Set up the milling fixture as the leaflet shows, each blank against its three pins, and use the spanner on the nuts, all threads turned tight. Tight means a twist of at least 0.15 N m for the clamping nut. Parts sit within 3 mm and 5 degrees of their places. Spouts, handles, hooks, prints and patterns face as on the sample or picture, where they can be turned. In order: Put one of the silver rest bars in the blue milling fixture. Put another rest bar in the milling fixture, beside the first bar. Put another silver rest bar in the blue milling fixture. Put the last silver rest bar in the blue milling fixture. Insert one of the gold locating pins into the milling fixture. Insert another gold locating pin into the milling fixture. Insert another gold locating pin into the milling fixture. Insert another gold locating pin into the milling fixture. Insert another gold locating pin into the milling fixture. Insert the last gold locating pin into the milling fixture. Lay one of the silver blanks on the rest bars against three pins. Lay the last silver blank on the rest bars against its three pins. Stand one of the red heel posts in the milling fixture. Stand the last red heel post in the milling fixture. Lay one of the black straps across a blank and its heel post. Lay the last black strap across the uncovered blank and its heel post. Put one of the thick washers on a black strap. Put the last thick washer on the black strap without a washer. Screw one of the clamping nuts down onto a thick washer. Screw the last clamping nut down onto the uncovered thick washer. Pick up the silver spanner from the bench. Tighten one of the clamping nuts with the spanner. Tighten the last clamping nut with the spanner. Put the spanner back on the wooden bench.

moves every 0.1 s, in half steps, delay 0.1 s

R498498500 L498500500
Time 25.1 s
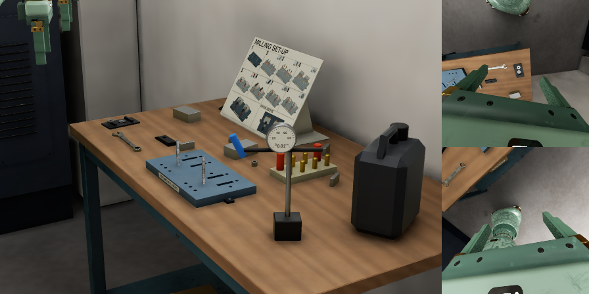C521 R400600655500600500515500401110e370568593 L391601755501600500484500599110e345561809

R492492500500504500500 L500508508
R484482499500510500500 L500522520500500500460
R476474490500520500500 L501544538500500500460
R467470478500530500500 L504566552500500500460
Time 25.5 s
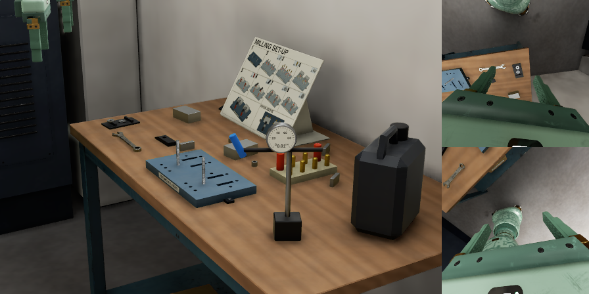C521 R398598655500600500510500400110e369568593 L391605757501600500485500599070e344563810

R470476461500534500500 L505580558500500500460
R480490447500536500500 L504584556
R488504439500538502500 L501572549
R496512438498538502500 L497552539
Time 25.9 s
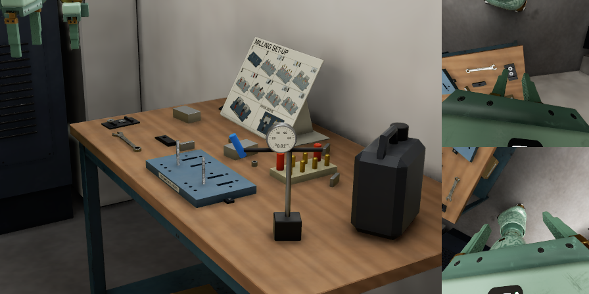C521 R393595646500600501484501401110e363568587 L393621769500600500484501599030e342575819

R501516439498536500500 L497528527
R503520440498536500500 L496512513500500502500
R504520446500532500500
R504516458500524500500 L500498498
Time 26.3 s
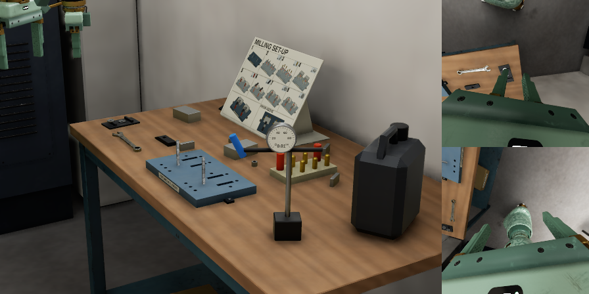C521 R393598633500600500459500409110e357573579 L392627774500600499484501599030e339580823

R503510475500512500500
hold
hold
hold
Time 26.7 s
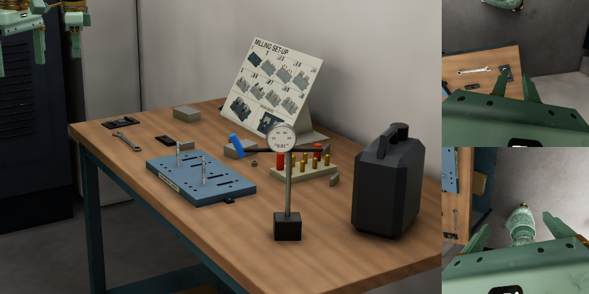C521 R394600628499600501451500413110e354576576 L392627774500600500484500599030e339580823

hold
hold
R498498500 L498498500
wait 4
B501499500
B503498499
B505497499
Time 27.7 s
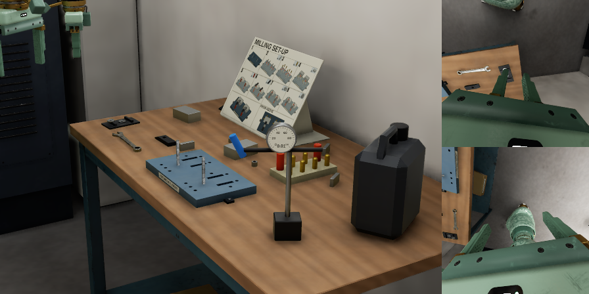C521 R394600628500600500452500412110e354576576 L392627774500600500484500599030e340580823

B506496499
B507495499
L498498498 B509495498
B510494498
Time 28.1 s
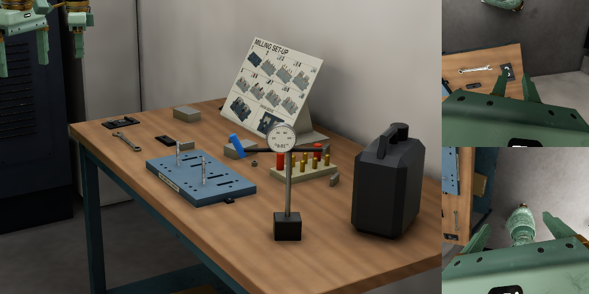C521 R396600627499600500451500413110e356576574 L395627772500600500485500599030e343580821

B512492498
B513491497
B514491497
B515490497
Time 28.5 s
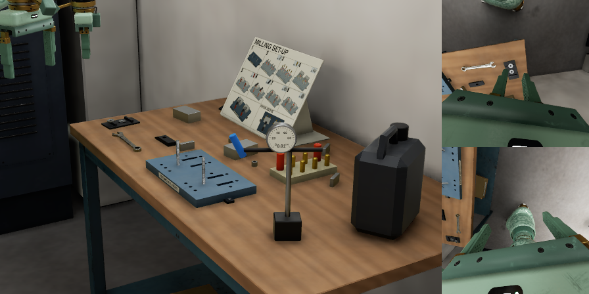C521 R401600624499600500451500413110e361575572 L401627769500600500485500599030e349580819

B517489497
B518489496
B519488496
B520487496
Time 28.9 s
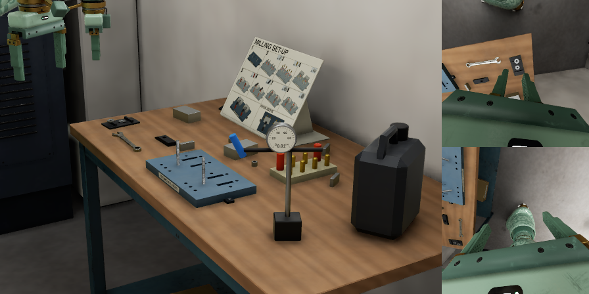C521 R408600619499600500450500413110e367576567 L409627764500600500486500599030e357580815

B521486496
B522486495
B523485495
B524485495
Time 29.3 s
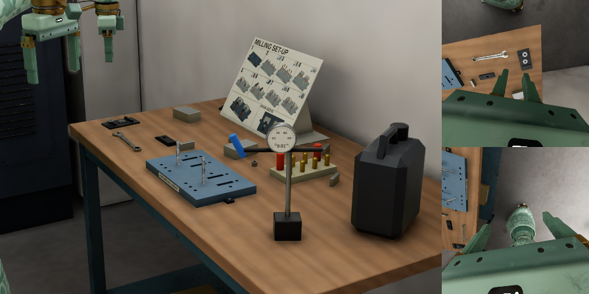C521 R416600613499600500449500414110e375576562 L419627758500600500487500599030e368580809

B524484495
B525484495
B526483495
B527483495
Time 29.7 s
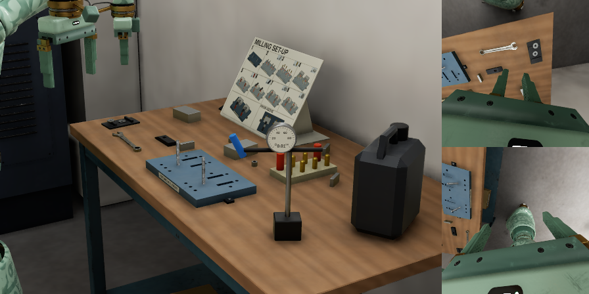C521 R426600606499600500448500415110e384576556 L431627751500600500489500599030e381580803

B527482495
B527482494
B527482494
B528482494
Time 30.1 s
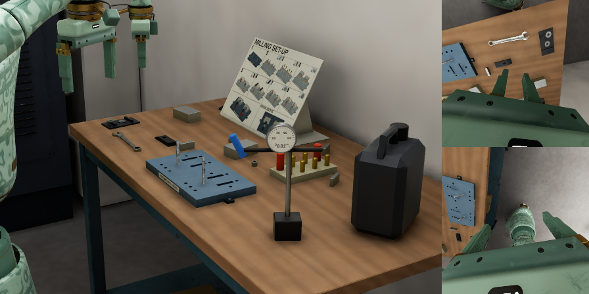C521 R437600598499600500446500416110e394576548 L445627743500600500491500600030e395580796

B528482494
B528482494
B528482495
B529481495
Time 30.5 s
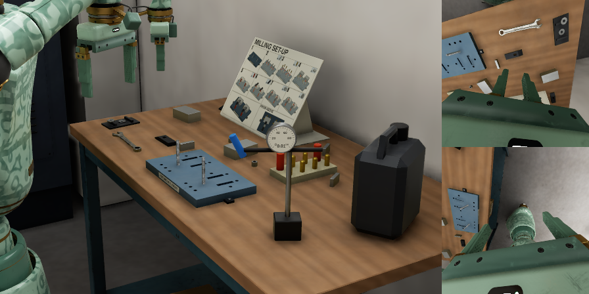C521 R448600590499600500445500417110e404576541 L458627735500600500492500600030e410580788

B528481494
B528482494
B528482494
B527482495
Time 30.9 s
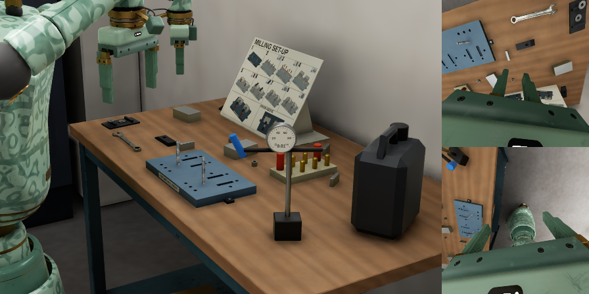C521 R459600581499600500443500418110e414576533 L472627726499600500494500600030e424580780

B526483495
B526483495
B526483494
B525484495
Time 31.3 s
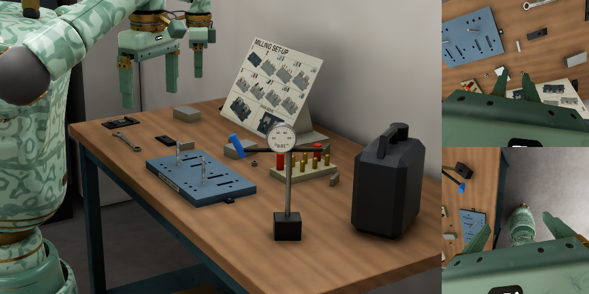C521 R469600573500600500442500418110e424576525 L484627717500600500495500600030e438580772

B525485495
B524485495
B523485495
B522485496
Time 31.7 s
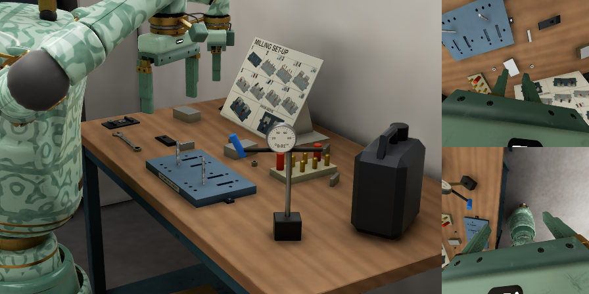C521 R479600565500600500441500419110e433575518 L496627709500600500497500600030e450580765

B521486496
B519487496
B518488496
B518489496
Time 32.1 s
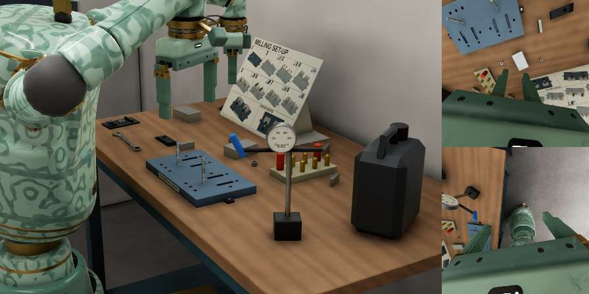C521 R487600558499600500440500420110e440576512 L506627702499600500498500600030e461580758

B517490496
B515490497
B514491498
B512492498
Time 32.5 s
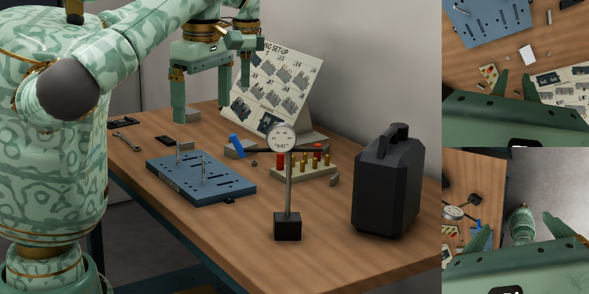C521 R494600552499600500439500421110e446576507 L514627696499600500499500600030e469580753

B511493497
B510493498
B509494498
B507496499
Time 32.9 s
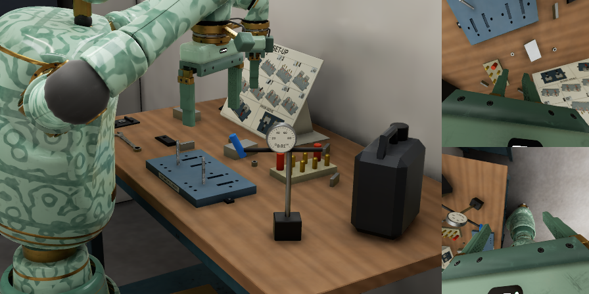C521 R498600549500600500439500421110e450576503 L519627692500600500500500600030e475580749

B505497499
B504497499
hold
hold
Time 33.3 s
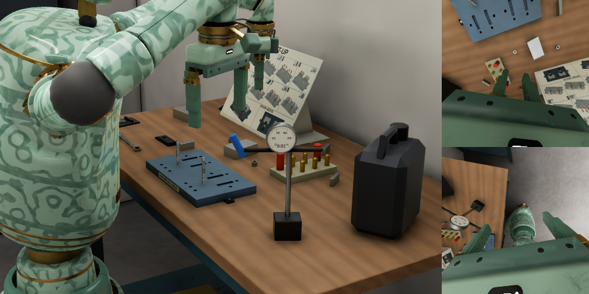C521 R500600547500600500438500421110e452576501 L522627690500600500500500600030e478580747

hold
hold
hold
hold
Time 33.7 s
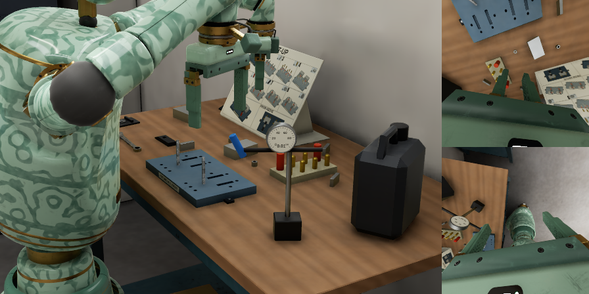C521 R500600547500600500438500421110e452575501 L522627690500600500500500600030e478580747

L482508512501496504500
L460518528500492508500
L437532542499484514500
L420542552498476521500
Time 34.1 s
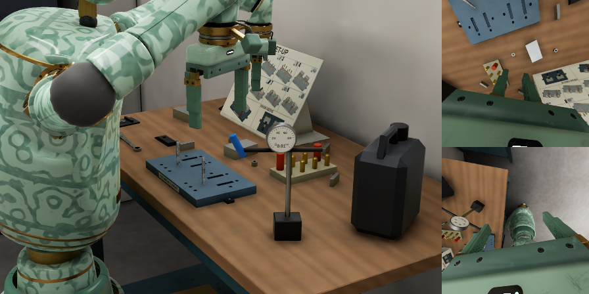C521 R500600546499600501438500421110e452576501 L518629693497600500498500600030e475581750

L412548551497472525500
L410550550497472525500
L407554546496472523500
L408556542494472523500
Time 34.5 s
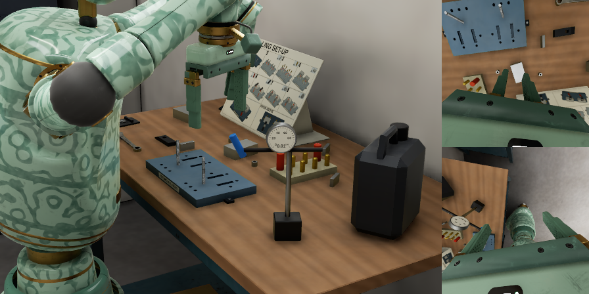C521 R500600546499600501438500421110e452576501 L501638703482598495479501598030e463587760

L414560541492472524500
L420564542492472522500
L431570546494474520500
L444570547493476518500
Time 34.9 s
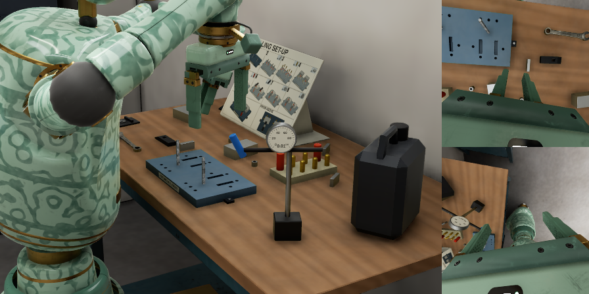C521 R500600546499600501438500421110e452576501 L483651712468594485460501591030e445597767

L462560538494482511500
L478546523
L490526510500498500500
hold
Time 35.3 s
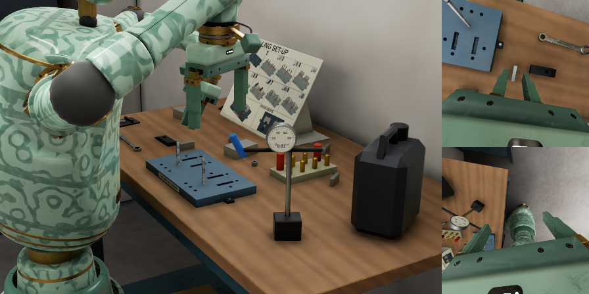C521 R500600547500600500438500421110e452576501 L475664720463590477448501586030e434603769

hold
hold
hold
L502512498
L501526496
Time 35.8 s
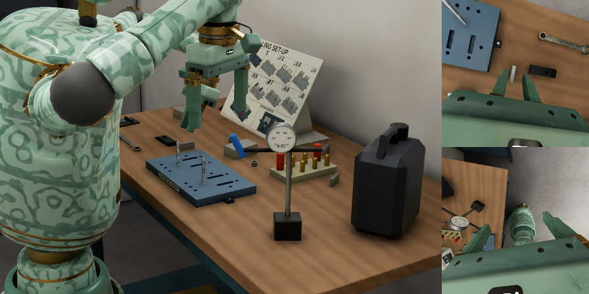C521 R500600546500600500438500421110e452576501 L474665720463590477448501585030e433603769

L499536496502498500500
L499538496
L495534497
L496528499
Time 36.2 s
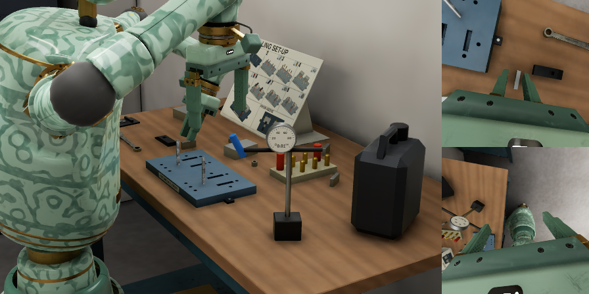C521 R500600546500600500438500421110e452576501 L475672720463590477447500585030e436603769

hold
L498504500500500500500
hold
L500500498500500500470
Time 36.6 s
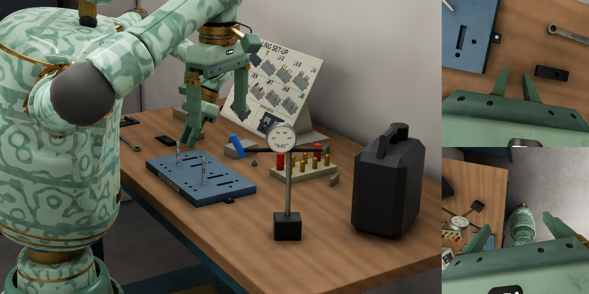C521 R500600546500600500438500421110e452575501 L474676719463590477447500585030e436604769

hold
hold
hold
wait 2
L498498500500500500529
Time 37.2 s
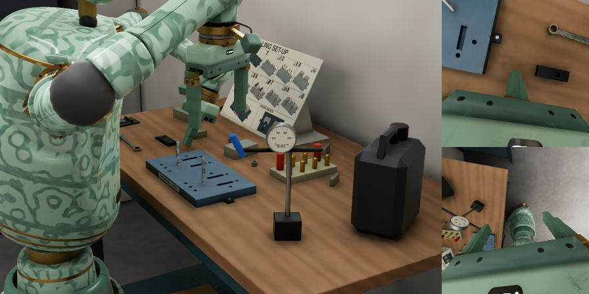C521 R500600546500600500438500421110e452576501 L474676719463590477447500585000e437603769

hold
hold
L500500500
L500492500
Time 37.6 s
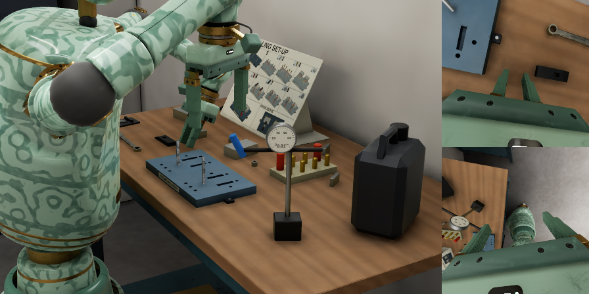C521 R500600546500600500438500421110e452576501 L474676719463590477447500585029e436604769

L500476500
L505462505
L512454518
L522456539
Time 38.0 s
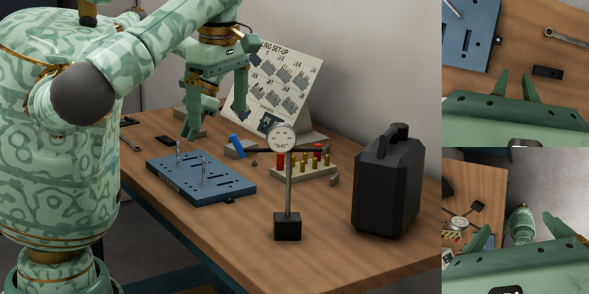C521 R500600546500600500438500421110e452576501 L475671720463590477447500585029e435603769

L532462561
L535474577
L528488584
L520502574
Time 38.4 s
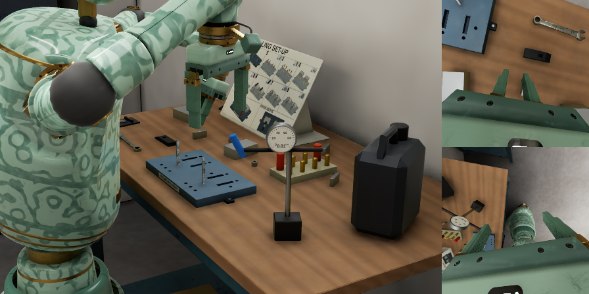C521 R500600546500600500438500421110e452576501 L481663733464590477447500585029e434603769

L510516553
L503518528
L500510510
L500502502
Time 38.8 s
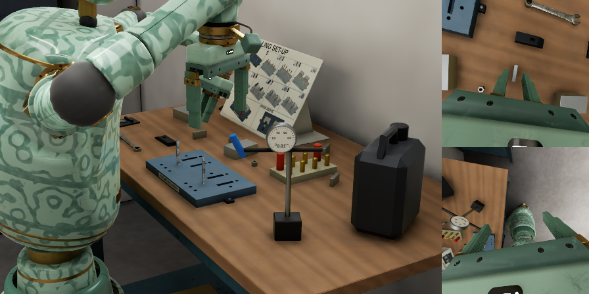C521 R500600546500600500438500421110e452576501 L483666743463590477447500585029e434603769

hold
hold
L496512499500498500500
L496524499500494500500
L494534499500494500500
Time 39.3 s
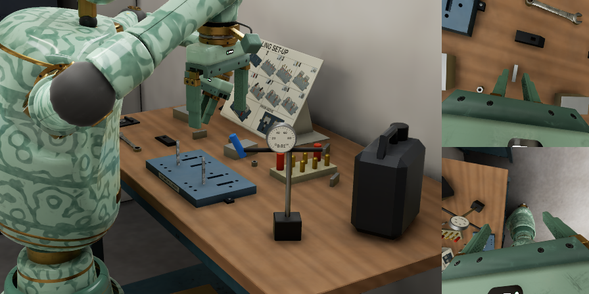C521 R500600546500600500438500421110e452575501 L483668743463590477446500584029e434603769

L493536497500496500500
L493532497
L495524497
L496514499
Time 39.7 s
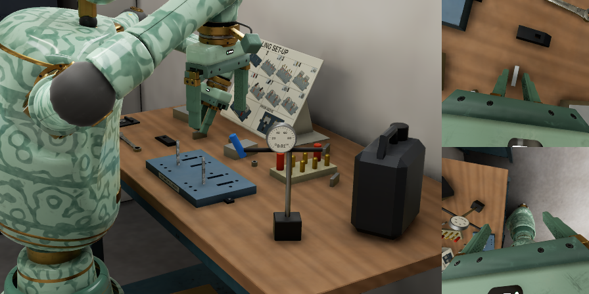C521 R500600546500600500438500421110e452576501 L482675742464590476444500583029e434603769

hold
L500500500
L500500500500500500471
hold
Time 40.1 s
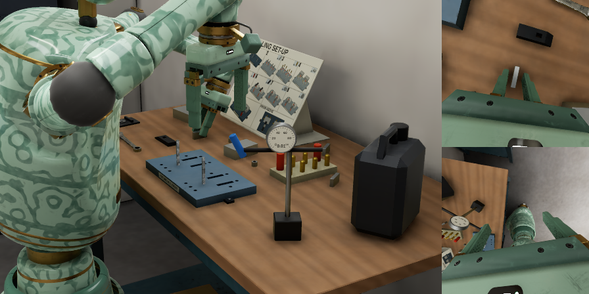C521 R500600546500600500438500421110e452576501 L482676742464590476444500583029e434603769

hold
hold
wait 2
L499484492
L497468482
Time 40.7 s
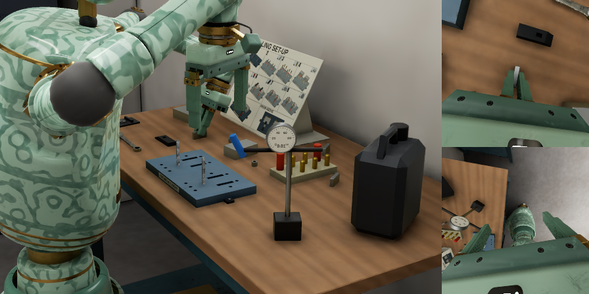C521 R500600546500600500438500421110e452576501 L482676742464590476444500583008e434603769

L493462452
L490462425500502500500
L488464407
L489466400498502500500
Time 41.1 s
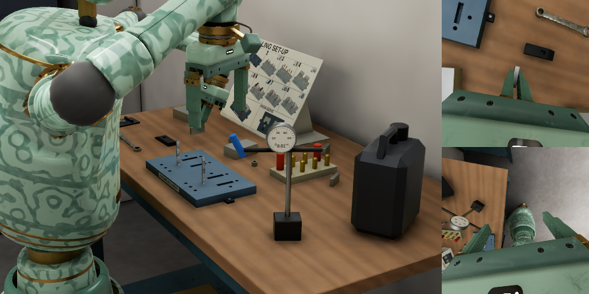C521 R500600546500600500438500421110e452575501 L480668731464590477445500583008e434603769

L493472398498504500500
L495478397498504500500
L499486396
L501496398498502500500e579488479
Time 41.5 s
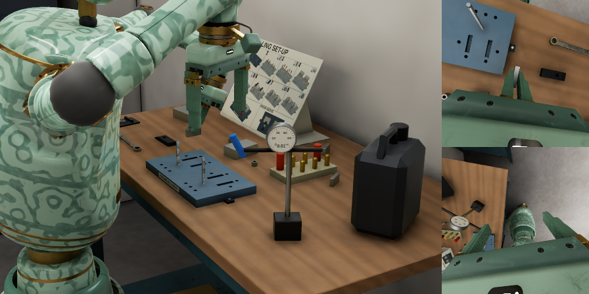C521 R500600546500600500438500421110e452575501 L479663709463590478447500585008e443602768

L501510406498504500500
L497520421
L494526448
L493526473
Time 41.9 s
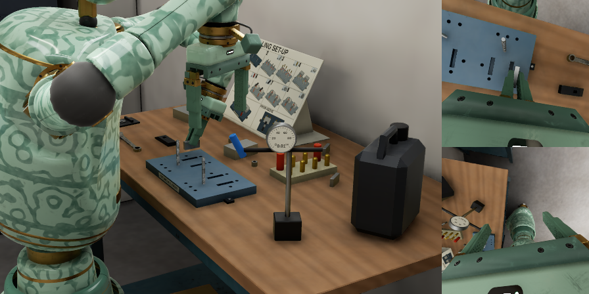C521 R500600546499600500438500421110e452575501 L479666691462590478449499586008e459601763

L496516489
hold
L500500500
hold
hold
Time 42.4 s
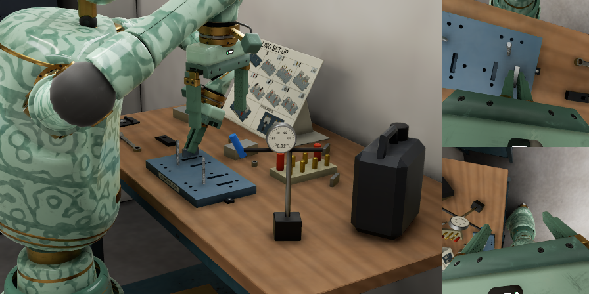C521 R500600546500600500438500421110e452575501 L478669689463590477449500586008e462602761

hold
L498504500
L496508501
L496510501
L498508500
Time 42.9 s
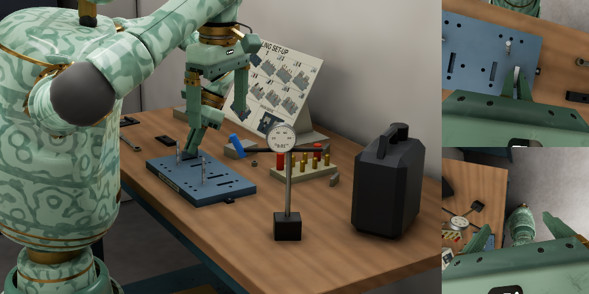C521 R500600546500600500438500421110e452575501 L478670689463590477449500586008e462603761

L498506500
L500506500
L498508500
L498510500
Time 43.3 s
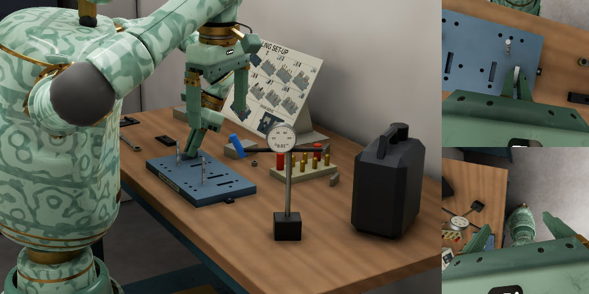C521 R500600546500600500438500421110e452575501 L478672689463590477449500586008e462603761

hold
hold
hold
L500502500500500500510
hold
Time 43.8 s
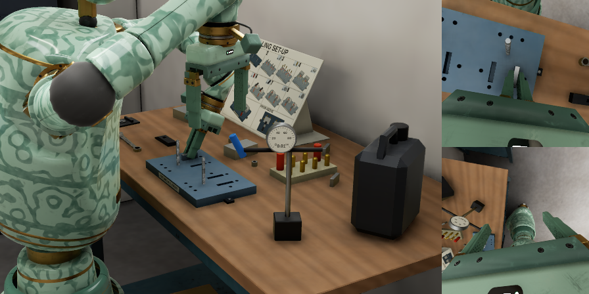C521 R500600546500600500438500421110e452575501 L478673689463590477449500586008e462604761

hold
hold
L498496500
L500478500
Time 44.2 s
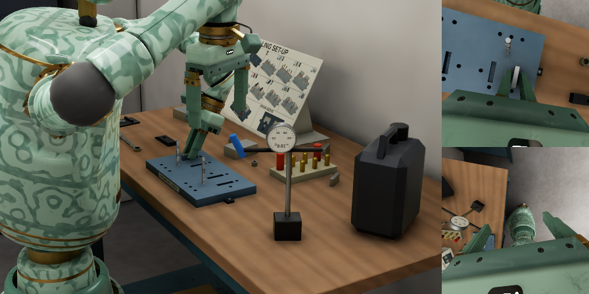C521 R500600546500600500438500421110e452576501 L478673689462590477449500586018e462604761

L502460500500502500500
L513456495500512500500
L529464492500524500500
L541472490500534500500
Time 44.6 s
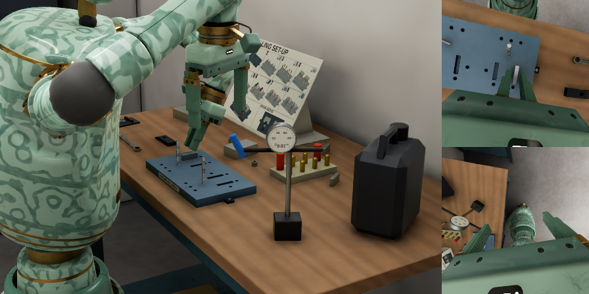C521 R500600547500600500438500421110e452575501 L480666689462590479454500589018e463601761

L542478488500538500500
L542480488500538500500
L544482488500538500500
L546482487500538500500
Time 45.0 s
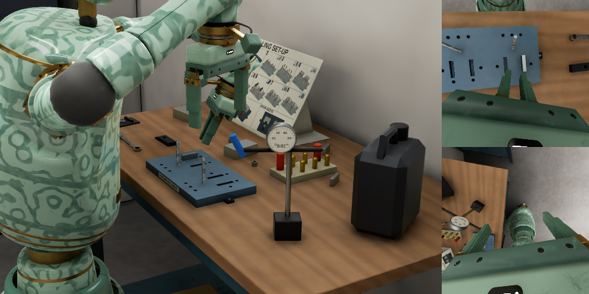C521 R500600546500600500438500421110e452575501 L489661686457590491479500598018e474598754

L546482485500538500500
L544482486500538500500
L544482486500538498511
L544482484500538498500
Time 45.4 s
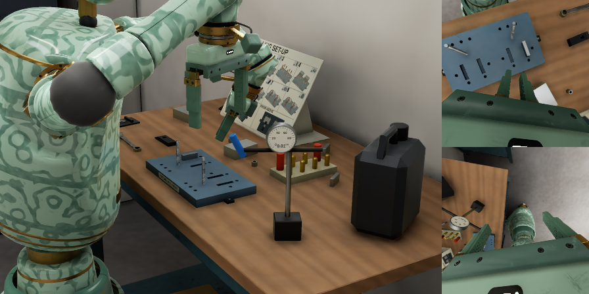C521 R500600546500600500438500421110e452575501 L498657683456590503507500600018e485595744

L545484481500538500500
L545484481502538500500
L545484481502538498500
L545484481500538498500
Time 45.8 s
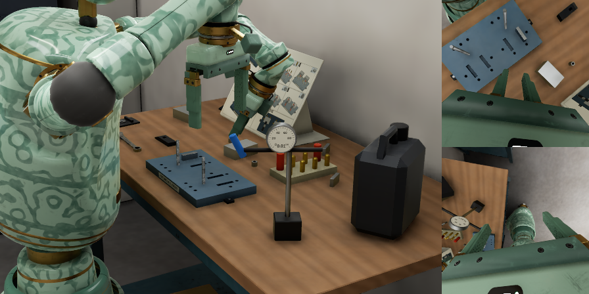C521 R500600546500600500438500421110e452575501 L508654679459590515535500594029e493593733

L545486481500538500500
L545488479500538500500
L545488477500538498500
L545490477500538498500
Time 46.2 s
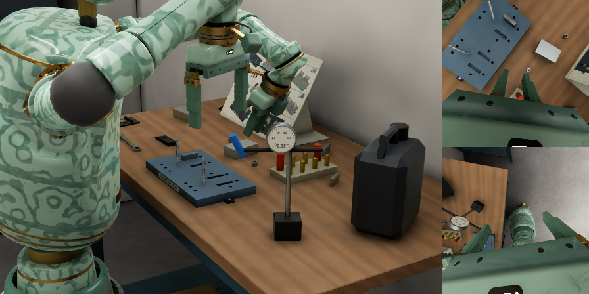C521 R500600546500600500438500421110e452575501 L518651675464590526559500581029e498591722

L547490477500538500500
L546492475500538500500
L546494475500540498500e513502453
L548498477500540498500e511502453
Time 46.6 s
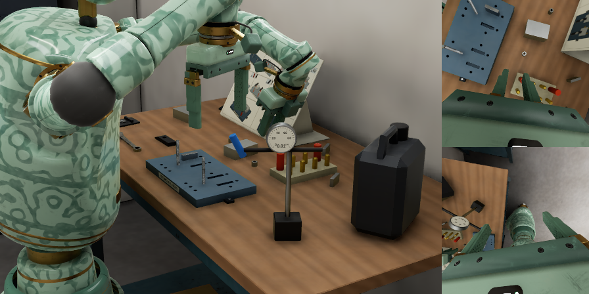C521 R500600546500600500438500421110e452575501 L528649669473590534579501561029e502592712

L549498479500538498500
L549502479500538498500e508510458
L551504480500538498500e507514460
L552508482500538498500
